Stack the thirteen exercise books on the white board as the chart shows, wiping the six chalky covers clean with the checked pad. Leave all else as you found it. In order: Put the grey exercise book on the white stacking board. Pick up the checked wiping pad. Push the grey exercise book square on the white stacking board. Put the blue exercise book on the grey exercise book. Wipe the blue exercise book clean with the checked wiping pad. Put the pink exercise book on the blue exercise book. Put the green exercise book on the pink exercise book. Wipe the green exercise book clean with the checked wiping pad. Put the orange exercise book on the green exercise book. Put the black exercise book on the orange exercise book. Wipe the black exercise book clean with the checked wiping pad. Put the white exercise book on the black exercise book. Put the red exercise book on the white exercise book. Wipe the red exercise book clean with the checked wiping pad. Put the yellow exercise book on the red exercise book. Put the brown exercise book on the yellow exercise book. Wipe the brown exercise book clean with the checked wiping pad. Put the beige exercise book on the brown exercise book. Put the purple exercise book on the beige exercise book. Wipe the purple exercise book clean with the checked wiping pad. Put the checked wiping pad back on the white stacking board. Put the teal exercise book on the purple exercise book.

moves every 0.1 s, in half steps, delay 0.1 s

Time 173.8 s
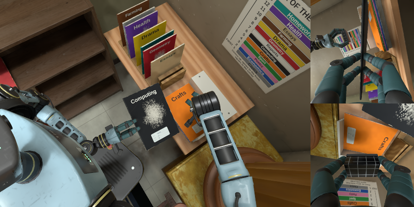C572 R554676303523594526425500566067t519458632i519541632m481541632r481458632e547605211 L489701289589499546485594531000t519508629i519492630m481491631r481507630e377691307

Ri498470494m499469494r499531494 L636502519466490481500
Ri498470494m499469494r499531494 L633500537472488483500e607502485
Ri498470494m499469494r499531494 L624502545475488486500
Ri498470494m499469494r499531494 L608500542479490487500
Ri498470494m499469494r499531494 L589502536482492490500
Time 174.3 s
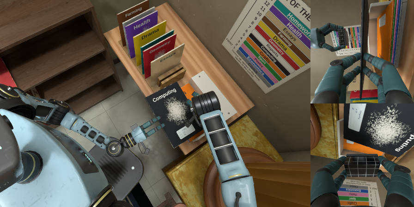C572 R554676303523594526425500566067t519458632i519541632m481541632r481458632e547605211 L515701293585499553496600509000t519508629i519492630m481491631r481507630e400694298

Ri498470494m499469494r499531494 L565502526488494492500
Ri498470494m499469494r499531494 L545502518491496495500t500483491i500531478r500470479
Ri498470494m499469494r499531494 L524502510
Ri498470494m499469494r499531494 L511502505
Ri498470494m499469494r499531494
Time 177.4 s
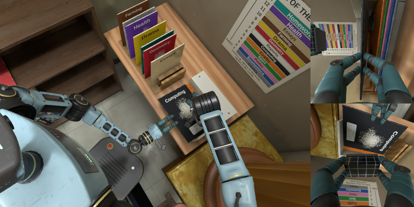C572 R554676303523594526425500566067t519458632i519541632m481541632r481458632e547605211 L530720299582505556496600497000t519508629i519492630m481492631r481507630e424686300

Ri498470494m499469494r499531494 L503542497499504504500t500488495i500525484m500526484r500477486e515490500
Ri498470494m499469494r499531494 L503524497t500496498i500509496m500509496r500491496e511492505
Ri498470494m499469494r499531494 Lt500501499i500499500m500498500r500500499e504496508
Ri498470494m499469494r499531494 Lt500502499i500496500m500496500r500502499
Ri497470494m499469494r499531494 Lt500504499i500495500m500494500r500504499
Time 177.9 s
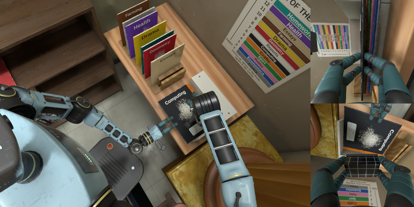C572 R554676303523594526425500566067t519458632i519541632m481541632r481458632e547605211 L531725298583506555495600496003t519510630i519491631m481491631r481510631e426685299

Ri497470494m499469494r499531494 Lt500507501i500492500m500492500r500507500
Ri497470494m499469494r499531494 L499502497t500507501i500494500m500494500r500507500
Ri497470494m499469494r499531494 Lt500503501r500504500
Ri497470494m499469494r499531494 L495502494r500502501
Ri497470494m499469494r499531494 L478502483i500499501
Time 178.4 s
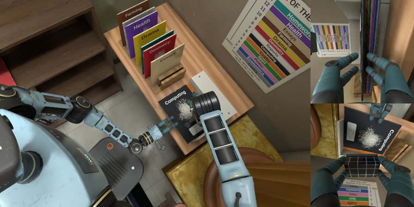C572 R554676303523594526425500566067t519458632i519541632m481541632r481458632e547605211 L530725298583507555495600496017t519517630i519484631m481483631r481517630e426685299

Ri497470494m499469494r499531494 L461498471t500500501
Ri497470494m499469494r499531494 L461484471500502500500
Ri497470494m499469494r499531494 L476468482500506500500
Ri497470494m499469494r499531494 L506470500
Ri497470494m499469494r499531494 L531482516
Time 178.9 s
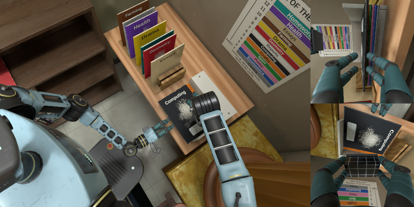C572 R554675303523594526425500566067t519458632i519541632m481541632r481458632e547605211 L525721295584507553494600496018t519517631i519483631m481483631r481518631e421687303

Ri497470494m499469494r499531494 L542494519
Ri497470494m499469494r499531494 L540498519
Ri497470494m499469494r499531494 L528500511
Ri497470494m499469494r499531494 L515500507
Ri497470494m499469494r499531494 L508500500
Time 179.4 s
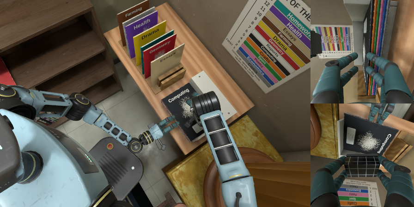C572 R554676303523594526425500566067t519458632i519541632m481541632r481458632e547605211 L531721298585507553494600496018t519517631i519483631m481483631r481517631e425685302

Ri497470494m499469494r499531494
Ri497470494m499469494r499531494
Ri497470494m499469494r499531494
Ri497470494m499469494r499531494
Ri497470494m499469494r499531494
R501506496i497470494m499469494r499531494 L501500498
R497512497i497470494m499469494r499531494 L492500491e494498519
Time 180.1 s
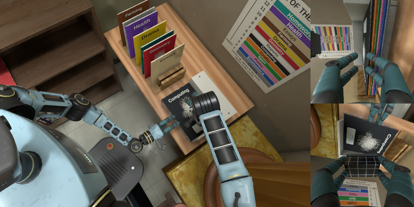C572 R554675303523594526425500566067t519458632i519541632m481541632r481458632e547605211 L532721298584507553494600496018t519517631i519483631m481483631r481517631e425685302

R491526501499500502500i497470494m499469494r499531494 L480496490503502499500t500497499i500505498m500503499r500497499
R479544506i497470494m499469494r499531494 L466490494506500502500t500492497i500513495m500511496r500488496
R467564513497500503500i497470494m499469494r499531494 L453484509511498505500t500487495i500519492m500518493r500482492
R457584518495500503500i497470494m499469494r499531494 L444480533518496510500t500500501i500499501m500500501r500500501
R449602524494500505500i497470494m499469494r499531494e498550589 L437482560526496512500r500506503
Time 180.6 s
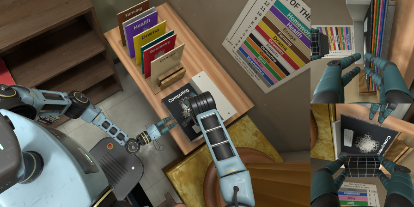C572 R551681305522594525425500566067t519458632i519541632m481541632r481458632e547606214 L527719298584507553493600498001t519510629i519493628m481491628r481508628e422686305

R444616527i497470494m499469494r499531494 L432488586533498516500i500491504
R439624527496500505500i497470494m499469494r499531494 L428492603538500520500t500503501m500496502e430472598
R437626527496500505500i497470494m499469494r499531494e483582595 L424494611541500523500e428464599
R445620523496500505500i497470494m499469494r499531494e480586586 L423494612543500524500e425456594
R460608515i497470494m499469494r499531494e479584569 L423494612543500524500e424452585
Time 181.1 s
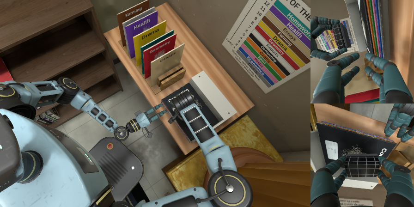C572 R539707312519596521425500566067t519458632i519541632m481541632r481458632e546620232 L512716317583505555479595522012t519515631i519486631m481486631r481514631e406682325

R486582491i497470494m499469494r499531494e490574532 L424490611543502524500e424446577
R516550461i497470494m499469494r499531494e505550491 L427488609543502524500e426442569
R542522431i497470494m499469494r499531494 L428486605542500526500e427440561
R562512408i497469494m499469494r499531494e521520431 L428486603542500526500e430442552
R575512420498504499500i497469494m499469494r499531494e517524438 L430486604542500526500e432442544
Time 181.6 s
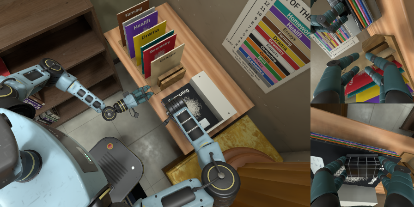C572 R538718308518596521425500566067t518459632i519542632m481542632r481459632e548628226 L496714340583504555464580549012t519515631i519486631m481486631r481514631e391671338

R581512454497510501500i497469494m499469494r499531494e506524473 L432486607542500526500e434440538
R593512497497518501500i497469494m499468494r499531494 L430486606542500526500e436442531
R606512535497526501500i497468494m499468494r499530494 L429488608542500526500e440444524
R613512556500530500500i497468494m499468494r499530494 L429488608542500526500e444446518
R611512561500530500500i497468494m499468494r499531494 L431488608542500526500e450450514
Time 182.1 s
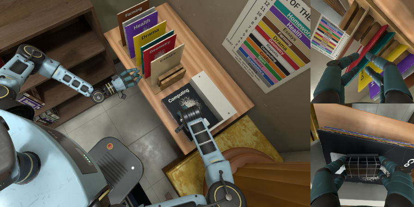C572 R555718304519596518432500573067t519459632i519542632m481542631r481459632e549631224 L482711362583502555453554569012t519515631i519486631m481486631r481514631e378659344

R581500548500522500500i497469494m499469494r499531494 L432486607540500525500e455456509
R538480526500510500500i497469494m499469494r499531494 L430486604540500525500e460460507
R484470510501498498500i497469494m499469494r499531494 L431486600541500523500
R435470501501488498500i497469494m499469494r499531494 L436484593539500523500
R398480498501482498500i497469494m499469494r499531494 L444486581534500519500
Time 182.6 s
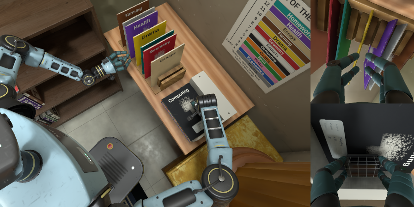C572 R566717312521597516440500580067t519459632i519542631m481542631r481459632e547632230 L469708382583501555447527580012t519515631i519486631m481486631r481514631e370652346

R377490498500478500500i497469494m499469494r499531494 L460490569526498516500
R375500499500476500500i497469494m499469494r499531494 L479496554519498512500
R383506500499478502500i497469494m499469494r499531494 L492500539514498510500
R406518498499482502500i497469494m499469494r499531494 L497500522
R434532496499488502500i497469495m499469495r499531494 L500498508505500504500
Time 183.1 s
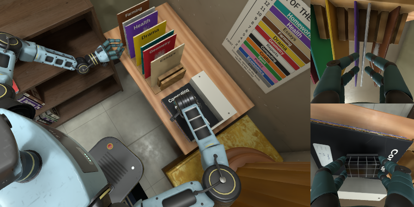C572 R544714313519596519429501570067t519459632i519542631m481542631r481459632e547629231 L461707397583500556445506583012t519515631i519486631m481486631r481514631e367649346

R472538502502496501500i497469495m499469495r499531494
R514528517502504501500i497469494m499469494r499531494
R552514535502514501500i497469494m499469494r499531494e474520557 L501500496
R586512554500524500500i497469494m499469494r499531494
R603510561500528500500i497469495m499469495r499531494
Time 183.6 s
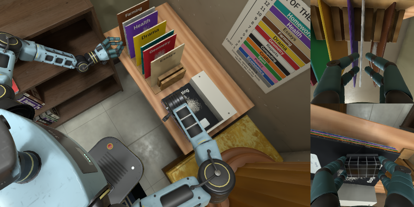C572 R538718316519596520427500569067t519459632i519542631m481542631r481459632e545632235 L461706398583499556445503583012t519515631i519486631m481486631r481514631e368649346

R608510558500528500500i497469495m499469495r499531494
R599510533500524500500i497469495m499469495r499531494
R586510493500516500500i497469495m499469495r499531494
R577510453500510500500i497469494m499469494r499531494
R577512421i497469494m499469494r499531494
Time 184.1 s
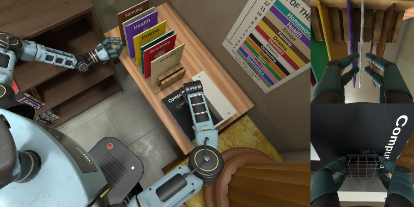C572 R558718325521596516440500580067t519459632i519542631m481542631r481459632e542635241 L461707398583500556444503583012t519515631i519486631m481486631r481514631e368649346

R561494416500502500500i497469495m499468495r499531494
R537462434500498500500i497468495m499468495r499530494
R510428459500494500500i497468495m499468495r499530494
R489396474500490500500i497469495m499468495r499531494e510450482
R475384473500488500500i497469494m499468494r499531494e507446483
